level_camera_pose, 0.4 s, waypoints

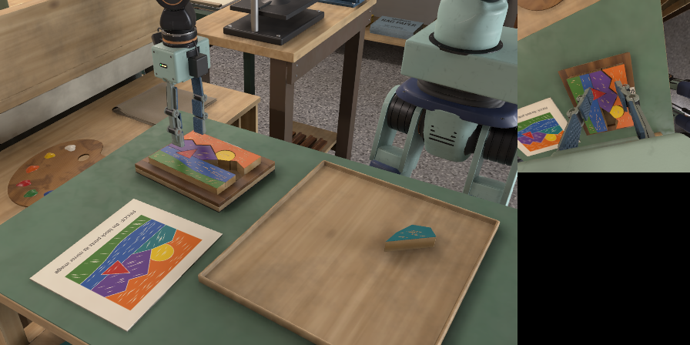R -142 527 936, 1 100 -1, 59 0 81, 52. Base. Camera 601, 0 56 83, 100 0 0
R465632484501600499559500581052 B500500500

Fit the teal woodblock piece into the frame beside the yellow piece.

R498630462501600500536500593051
